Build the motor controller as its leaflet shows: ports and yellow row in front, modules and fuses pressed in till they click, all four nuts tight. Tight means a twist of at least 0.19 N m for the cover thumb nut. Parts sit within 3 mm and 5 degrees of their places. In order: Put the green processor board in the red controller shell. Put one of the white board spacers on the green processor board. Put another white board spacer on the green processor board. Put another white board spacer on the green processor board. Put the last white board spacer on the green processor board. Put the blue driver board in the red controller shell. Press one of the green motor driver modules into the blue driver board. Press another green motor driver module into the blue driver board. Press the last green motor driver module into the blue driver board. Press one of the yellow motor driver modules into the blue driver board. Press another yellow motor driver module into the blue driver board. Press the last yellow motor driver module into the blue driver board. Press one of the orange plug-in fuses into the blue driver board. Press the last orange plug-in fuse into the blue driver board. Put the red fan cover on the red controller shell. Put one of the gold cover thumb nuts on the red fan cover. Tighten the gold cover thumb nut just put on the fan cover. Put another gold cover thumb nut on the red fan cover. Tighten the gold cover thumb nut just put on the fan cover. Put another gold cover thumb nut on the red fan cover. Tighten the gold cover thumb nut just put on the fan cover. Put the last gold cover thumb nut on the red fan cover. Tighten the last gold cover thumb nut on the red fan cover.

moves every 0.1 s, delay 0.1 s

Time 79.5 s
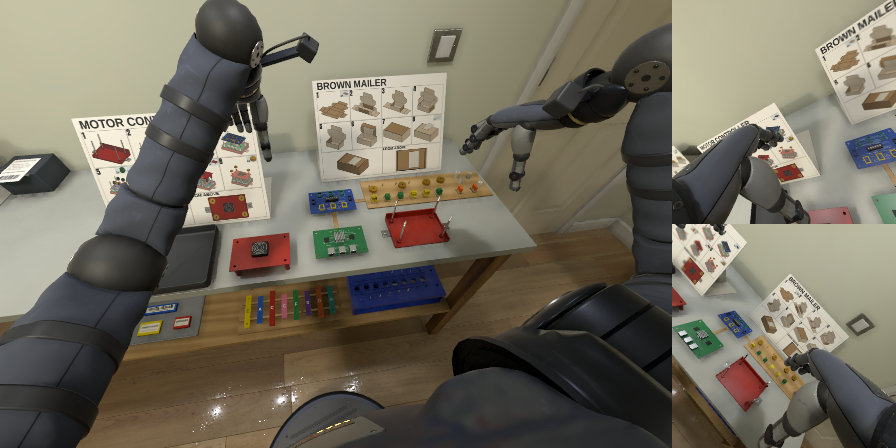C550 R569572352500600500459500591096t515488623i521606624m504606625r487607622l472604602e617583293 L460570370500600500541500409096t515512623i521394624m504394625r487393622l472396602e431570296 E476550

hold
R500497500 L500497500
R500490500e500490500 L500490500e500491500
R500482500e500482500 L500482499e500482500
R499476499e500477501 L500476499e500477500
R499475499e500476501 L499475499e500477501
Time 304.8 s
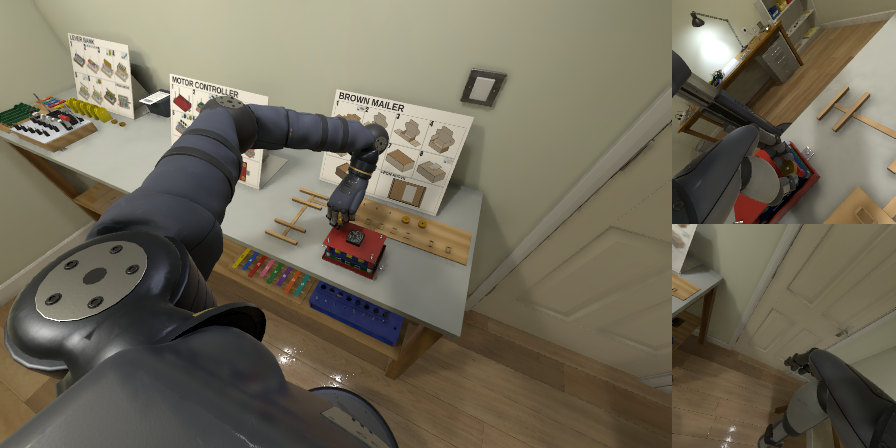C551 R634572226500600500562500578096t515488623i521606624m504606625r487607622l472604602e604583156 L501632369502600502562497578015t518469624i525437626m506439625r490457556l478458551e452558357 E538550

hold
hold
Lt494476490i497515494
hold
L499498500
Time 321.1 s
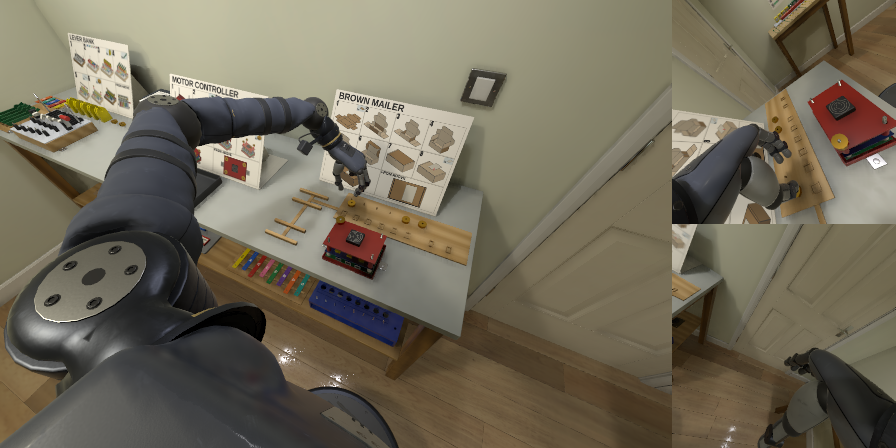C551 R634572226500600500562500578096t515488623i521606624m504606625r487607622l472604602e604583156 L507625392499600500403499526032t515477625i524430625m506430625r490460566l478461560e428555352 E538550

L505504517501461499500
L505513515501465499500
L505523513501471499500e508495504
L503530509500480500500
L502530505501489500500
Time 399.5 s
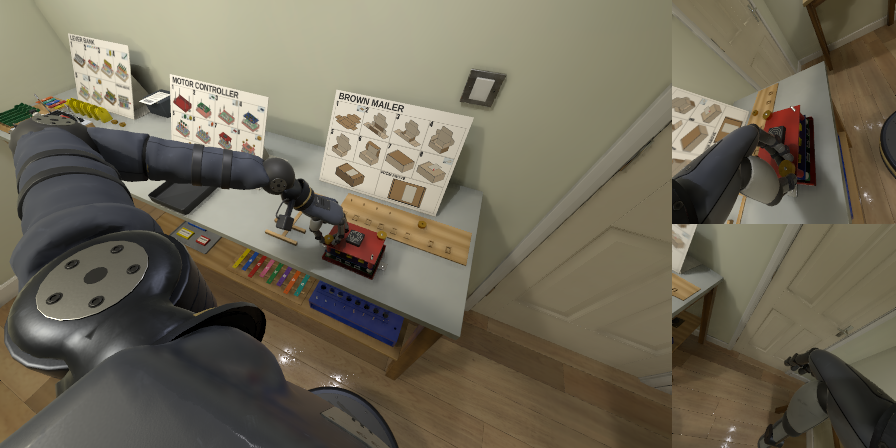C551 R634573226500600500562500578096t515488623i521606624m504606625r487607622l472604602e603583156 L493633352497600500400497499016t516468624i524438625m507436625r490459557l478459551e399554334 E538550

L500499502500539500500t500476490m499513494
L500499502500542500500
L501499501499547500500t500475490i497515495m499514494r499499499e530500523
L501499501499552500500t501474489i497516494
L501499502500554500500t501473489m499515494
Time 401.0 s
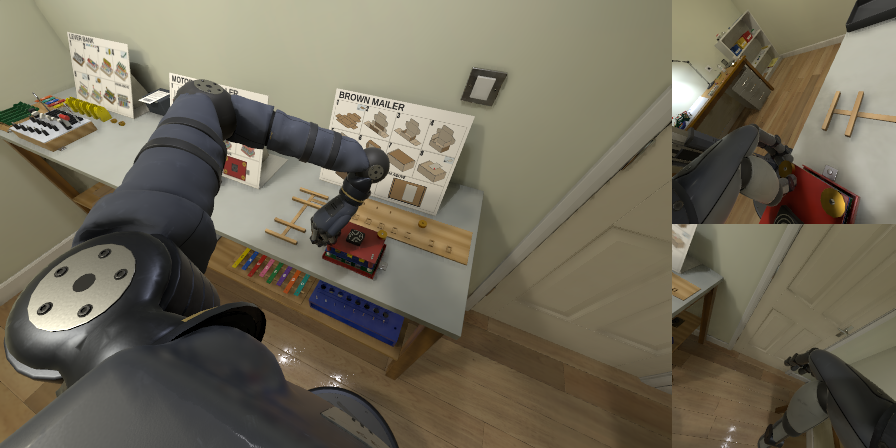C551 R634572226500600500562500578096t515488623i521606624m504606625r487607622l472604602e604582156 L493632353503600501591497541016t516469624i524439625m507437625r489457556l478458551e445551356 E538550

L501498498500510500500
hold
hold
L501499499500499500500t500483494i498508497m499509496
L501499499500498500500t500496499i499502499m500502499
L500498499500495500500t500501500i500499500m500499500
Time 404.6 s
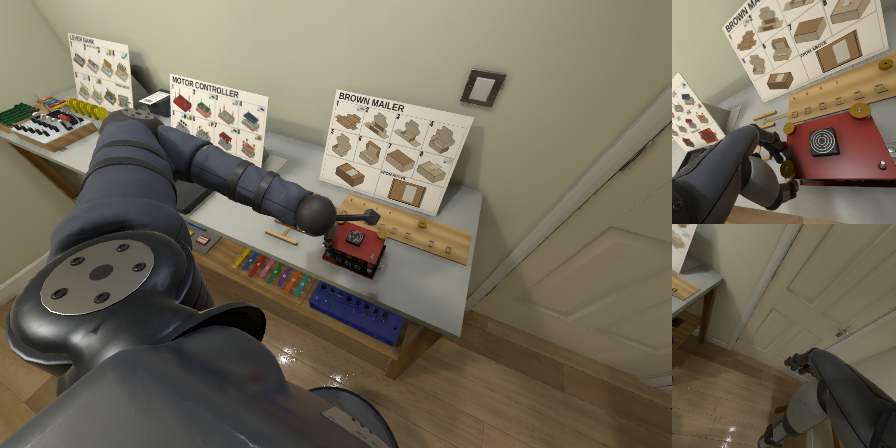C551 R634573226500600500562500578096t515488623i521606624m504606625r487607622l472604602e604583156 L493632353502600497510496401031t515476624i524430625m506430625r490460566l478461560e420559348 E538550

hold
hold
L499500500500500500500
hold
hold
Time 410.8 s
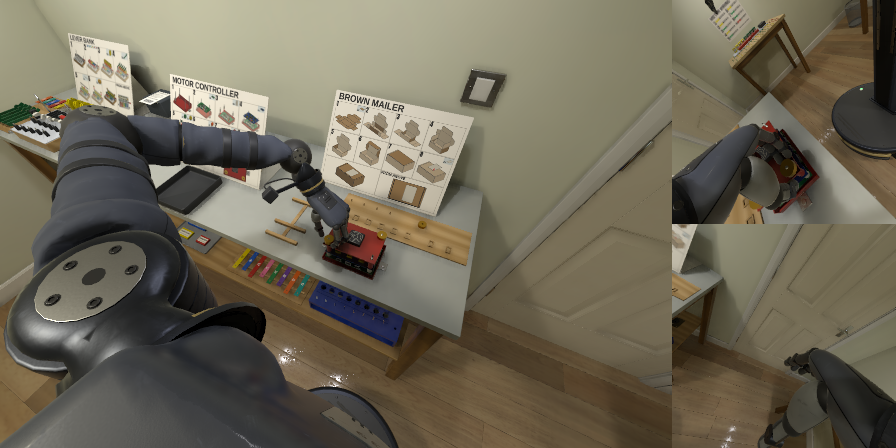C551 R634573226500600500562500578096t515488623i521606624m504606625r487607622l472604602e604583156 L493632353497600501414497551030t515476624i524430625m506431626r490459565l479461559e408554341 E538550

L500500499501462500500
L500500499500466499500
L500499499500468499500
L500500499500468500500
L500500499500468500500
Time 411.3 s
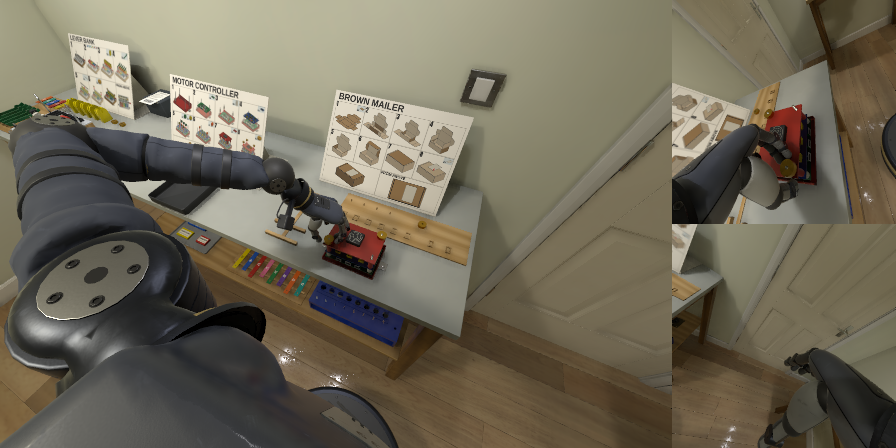C551 R634573226500600500562500578096t515488623i521606624m504606625r487607622l472604602e604583156 L493632353497600499401497485030t515476624i524430625m506431626r490460566l479461559e399554333 E538550

L501500500500468500500
L501499500500467500500
L501499500500464500500
L500500501501458500500e519503518
L501500501501454500500
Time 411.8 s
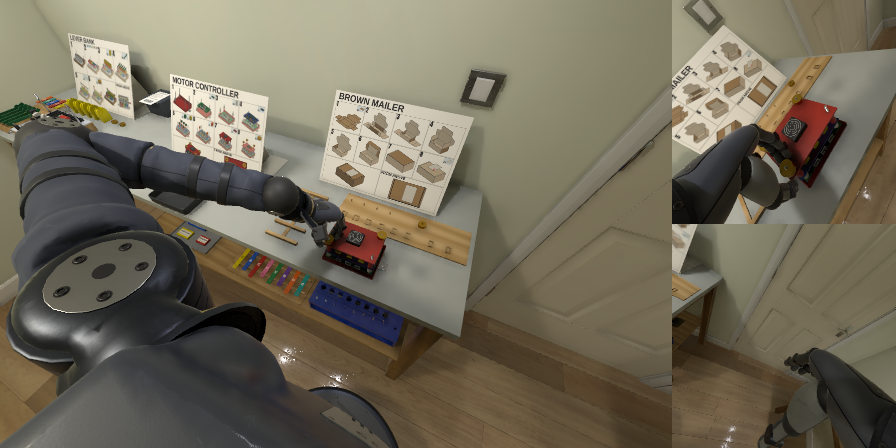C551 R634573226500600500562500578096t515488623i521606624m504606625r487607622l472604602e604583156 L493632352497600497427496431030t515476624i524430625m506431626r490460566l479461559e400555335 E538550

L501500501501450500500
L501501500500447500500e548510531
L500501500500446501500
L500500500500452501500
L500500499499472501500
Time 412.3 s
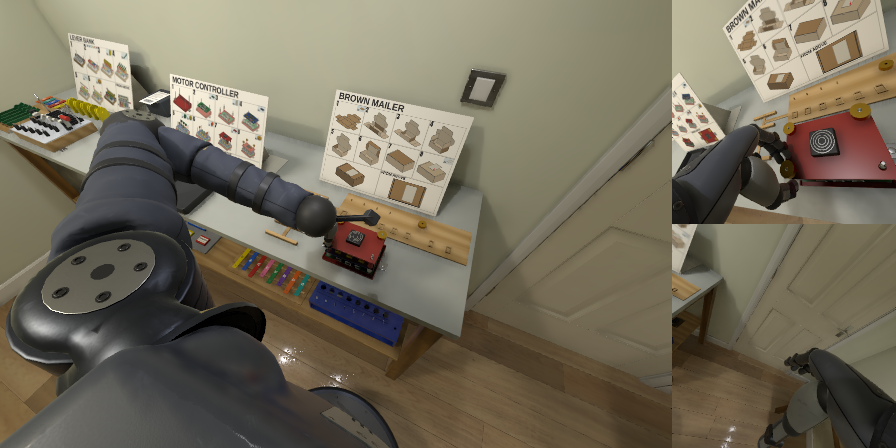C551 R634573226500600500562500578096t515488623i521606624m504606625r487607622l472604602e604583156 L493632353501600497510497401030t515476624i524430625m506431626r490460566l479461559e420559348 E538550

hold
hold
L499500499500500501500
hold
hold
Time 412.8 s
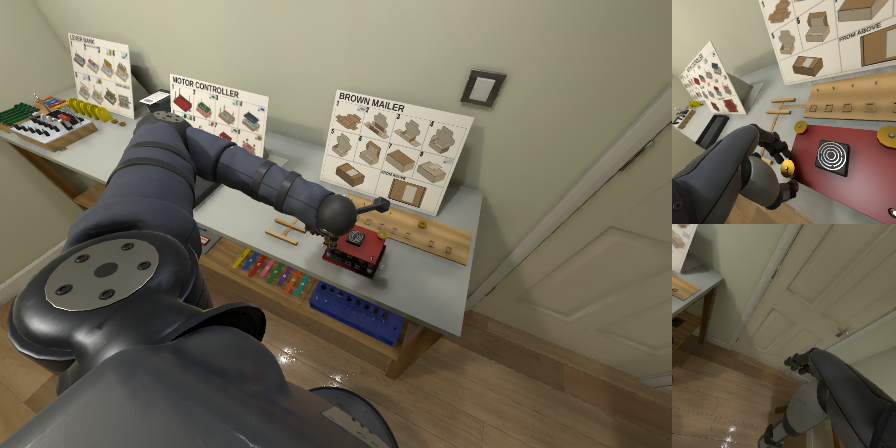C551 R634572226500600500562500578096t515488623i521606624m504606625r487607622l472604602e604583156 L493632353501600497534497406030t515476624i524430625m506431626r490460566l479461559e427561351 E538550

Lt500495500i500505500m500505500
L500500500500501500500
L500500500500502500500i500506500m500506500
L500500500500503500500t500496500i500506500m500501500
L500500500500504500500t500496500
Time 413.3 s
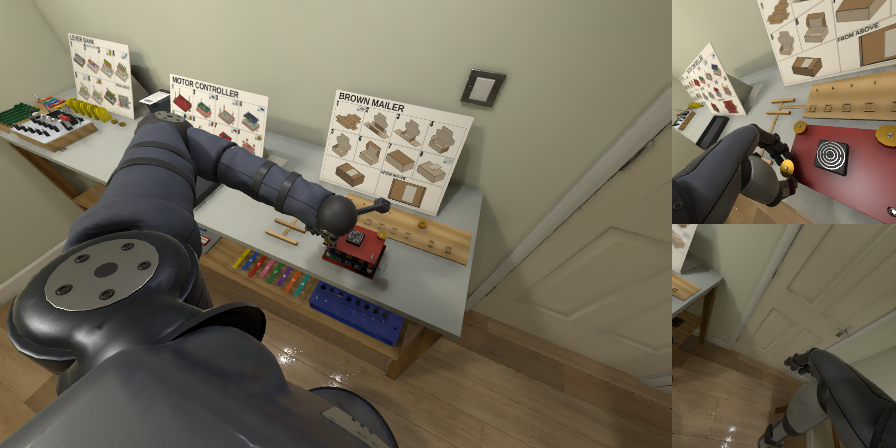C551 R634572226500600500562500578096t515488623i521606624m504606625r487607622l472604602e604583156 L493632352501600497533497406022t515472624i524435626m506435626r490460566l479461559e427561351 E538550

L500500500500508500500t500499500i499502500m500502499
L500500500500525500500t501485495i498508497m500510496r500500499l500500499
L499500500499543500500t502474490i497514495m499515494r500500497l500500497e461486482
L499500500500552499500t502472489i498514495m499515494
L499499500500553499500t502470487i498515494m499515493r500500497
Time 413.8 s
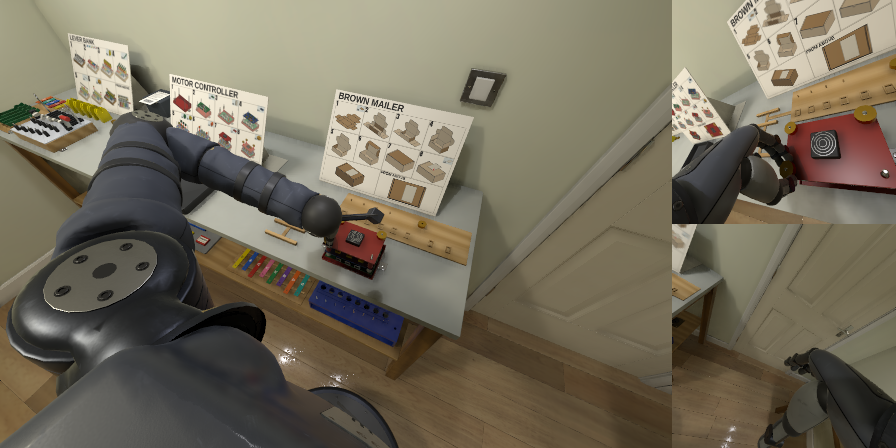C551 R634573226500600500562500578096t515488623i521606624m504606625r487607622l472604602e603583156 L493632352499600496497496400017t516469624i524438625m506437625r490460565l479461558e417558347 E538550

L498499500500550499500t502467484i498517493m500516492r500500497l501499498
L498500500500547500500t502467484m500517492l501499498
L499499500500543499500t501468485r500500497l501499498
L499499500500537499500t501470487i496516494m500517493r500499497l500500498
L498499501500533499500t500472488i496515494m500516493l500500498
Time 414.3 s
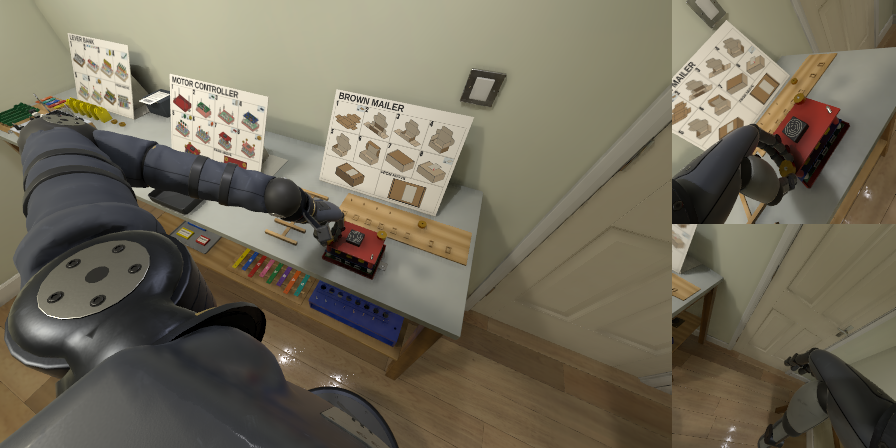C551 R634572226500600500562500578096t515488623i521606624m504606625r487607622l472604602e604583156 L493632352497600498421496439015t517468624i525439625m506437625r490460561l479460555e400554334 E538550

L499499501500532499500t500475490i497513495m500514494r500499497l500500498
L499499501500532500500t500477491i498513495m499513494l500499498
L499499501500532500500t499478492i498512496r500499498
L500499501500532500500t499479492l500499499
L500499501499535500500m499513495r500499499e515499514
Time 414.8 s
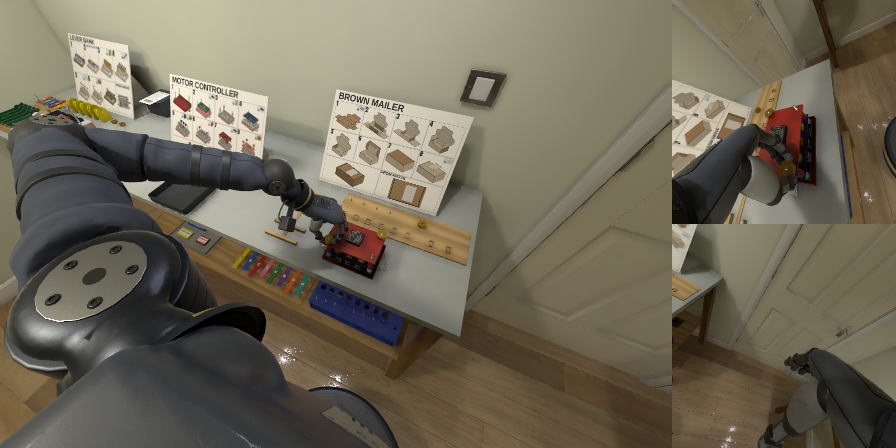C551 R634572226500600500562500578096t515488623i521606624m504606625r487607622l472604602e604583156 L493632352497600500400497494016t516468624i524438625m507436625r490459557l478459552e399554334 E538550

L500499501499539500500t499478492r500498499
L500499502500544500500t500476490i498513495m499514494
L500499501500549500500e530499523
L501499501499552500500t500475490
L501499501499554500500t501473489i497514495m499515493
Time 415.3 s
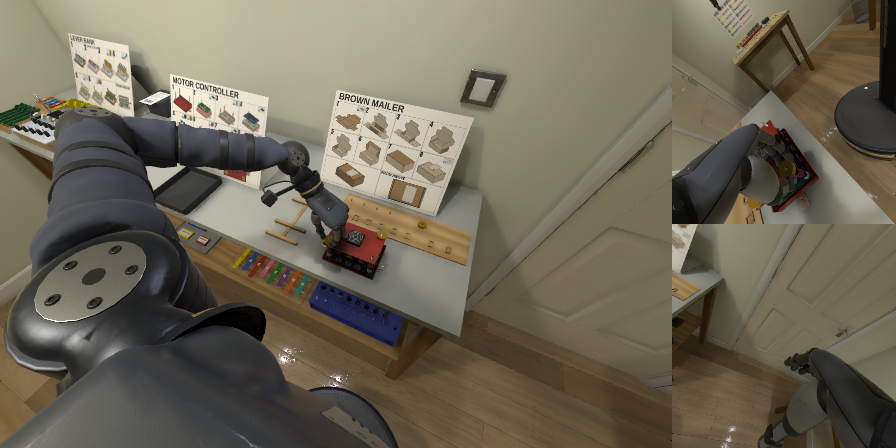C551 R634573226500600500562500578096t515488623i521606624m504606625r487607622l472604602e604583156 L493633353498600503423497563016t516468624i525438625m506437625r490457556l478458551e410554343 E538550

L501499501500554500500m499516493
L501499501500554500500e543501519
L501499500500554501500
L502499500500554501500m500515493e539496513
L502499500500554501500
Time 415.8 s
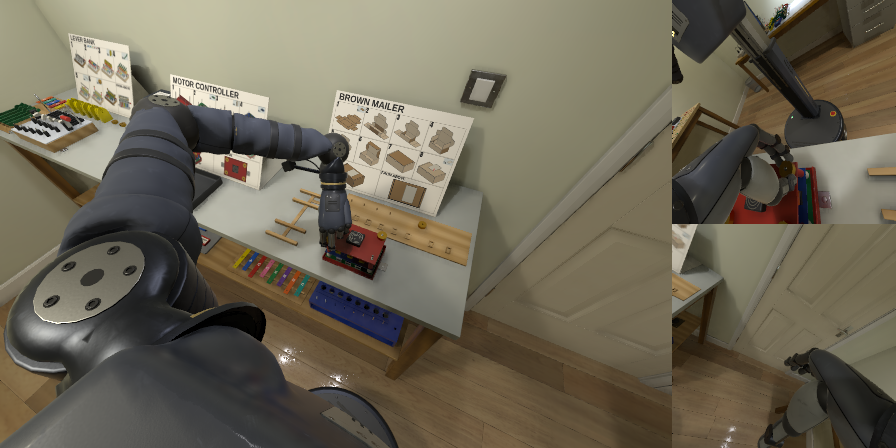C551 R634573226500600500562500578096t515488623i521606624m504606625r487607622l472604602e603584156 L493633353501600503509497600016t516469624i524439625m506437625r490457556l478458551e430555353 E538550

L502499500500554501500
L501499499500555501500t500474489i497513495m499514494e528495506
L501499499501555501500
L501499499501546501500
L501499499500526500500
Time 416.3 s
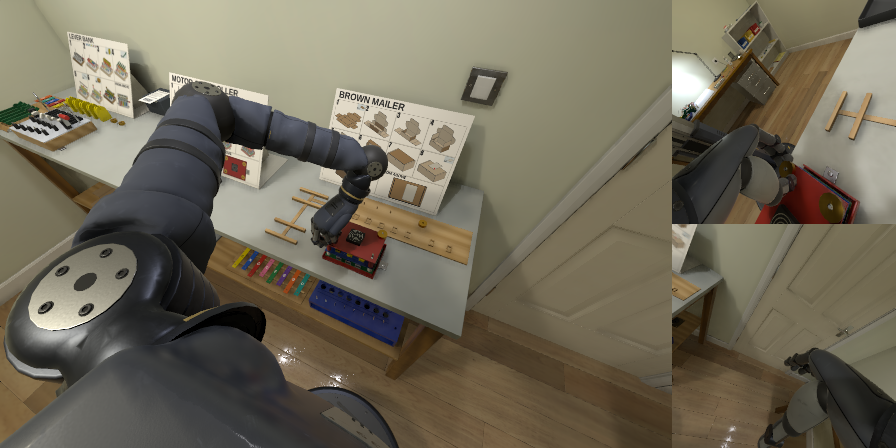C551 R634571226500600500562500578096t515488623i521606624m504606625r487607622l472604602e604582156 L493631353503600501588497547016t516469624i524439625m506437625r490457556l478458551e445552356 E538550

hold
Lt500473489i498514495
hold
Lt500483494i499508497m500509496
L501499498500499500500t500497499i499501499m500502499
L501499499500497500500t500501500i500499500m500499500
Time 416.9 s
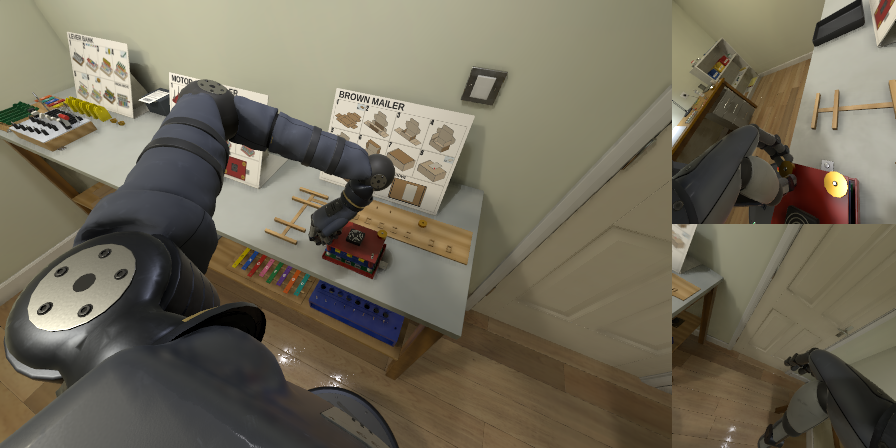C551 R634571226500600500562500578096t515488623i521606624m504606625r487607622l472604602e604582156 L493631353503600501597497526016t516469624i524438625m506437625r490457556l478458551e447551356 E538550

L501499499500495500500t500502500i499498500m500498500
L501499499500486500500t500503500i500497500m500497500
L500499499500468500500t500505500i500495500m500495500r500501501l500501501
L500499500500454500500i500495500r500501502l500500503e486503498
L499500501500448500500t499503500i500496500r500502506l500501504
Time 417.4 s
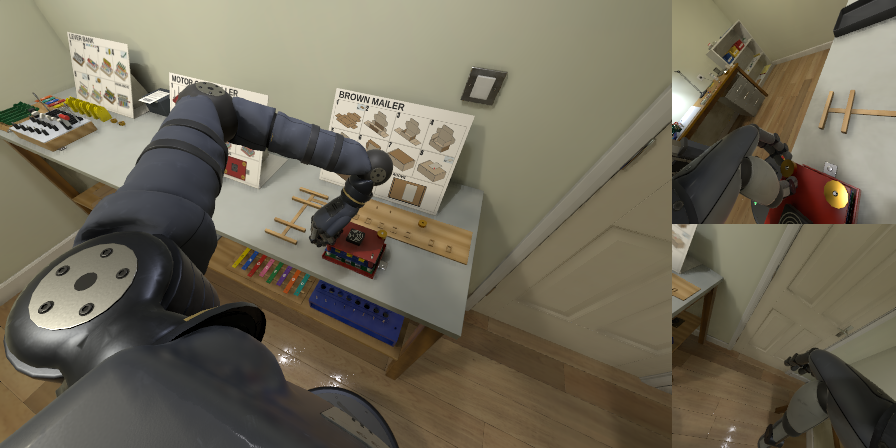C551 R634571226500600500562500578096t515488623i521606624m504606625r487607622l472604602e604582156 L493631353503600501587497549025t516473624i524433625m506433625r490457556l478458551e445553356 E538550

L499500501500447500500i500498500r500501504l501503504
L499500500500447500500i500501500m501500500r500502506l501502505e468503492
L499499500500447500500i500501500r500501505
L499500500500447499500t500500501
L499500500500447499500l500500502e460500484
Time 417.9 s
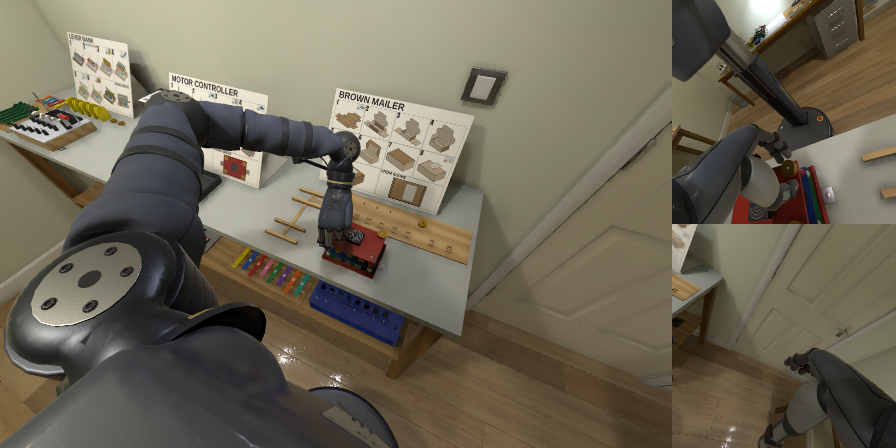C551 R634571226500600500562500578096t515488623i521606624m504606625r487607622l472604602e604582156 L493631353499600503509497600030t515476624i524431625m506430626r490460564l479461558e431554353 E538550

L499500500500447499500r500500501
L499500500500447499500
L499500499500447499500
L499500499500449499500
L500499499500454499500
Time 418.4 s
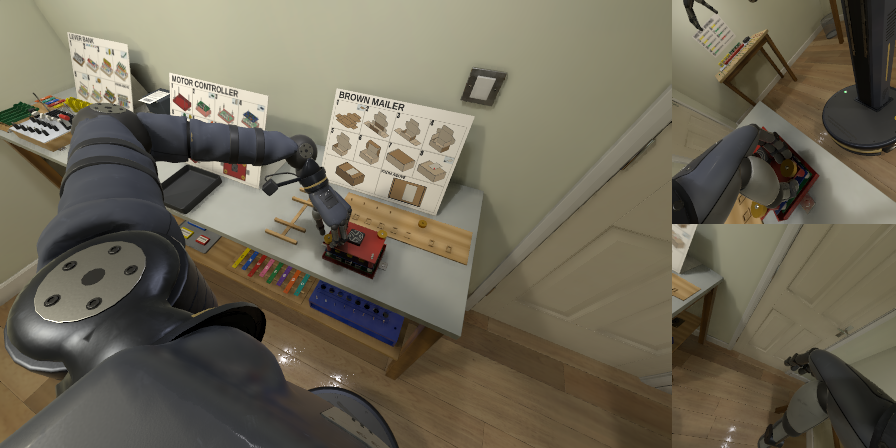C551 R634572226500600500562500578096t515488623i521606624m504606625r487607622l472604602e604582156 L493631353497600501423497563030t515476625i524431625m507430625r490460566l478461560e410555343 E538550

L500500499501459500500
L500500499501462500500
L500500499500465500500
L500500499500467499500
L500500499500468500500
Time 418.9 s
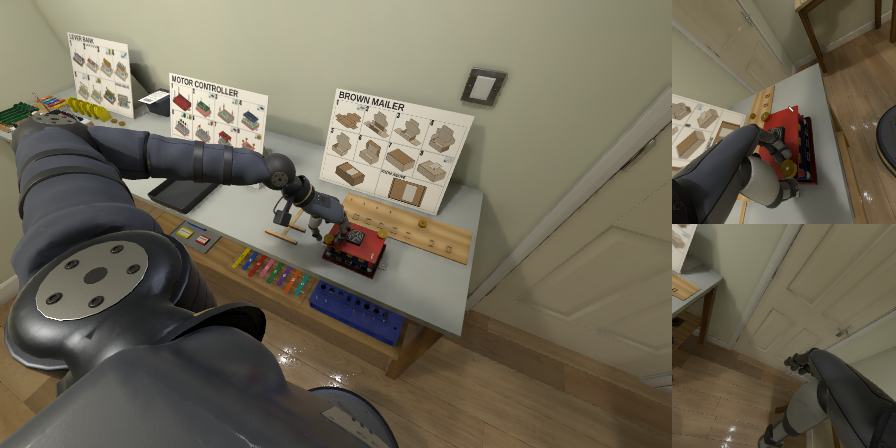C551 R634572226500600500562500578096t515488623i521606624m504606625r487607622l472604602e604582156 L493631353496600499400496493030t515476625i524431625m507430625r490460566l478461560e399554334 E538550

L500499499500467500500
L500499500500467500500
L501500501500465500500
L501500500501459500500
L501500500501454500500
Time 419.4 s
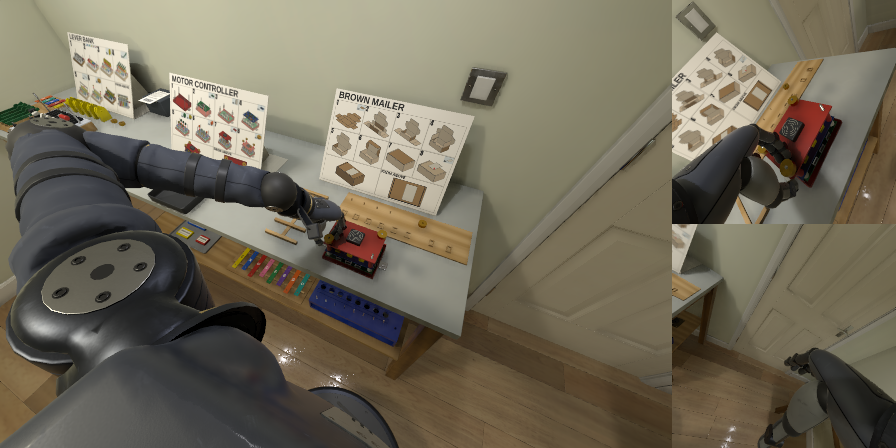C551 R634572226500600500562500578096t515488623i521606624m504606625r487607622l472604602e604582156 L493631352497600497422496438030t515476625i524431625m507430625r490460566l478461560e399555334 E538550

L501500501500450500500e536508528
L501500501500448500500
L501500501500447501500e552509531
L500501499500448501500
L500500500500466502500e535506516
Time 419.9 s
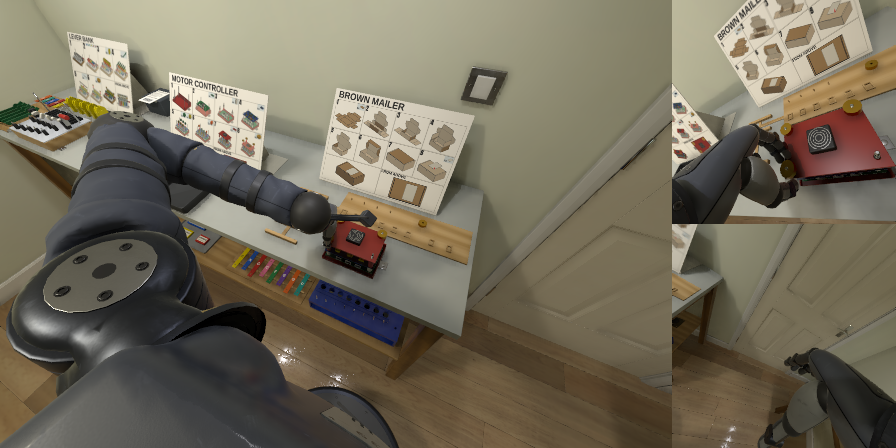C551 R634571226500600500562500578096t515488623i521606624m504606625r487607622l472604602e604582156 L493631352501600496501496400030t515476625i524431625m507430625r490460566l479461560e417559347 E538550

L499500499500486502500
hold
hold
Lt500495500i500503500m500504500
L501501500500501500500t500494500i500505500m500506500
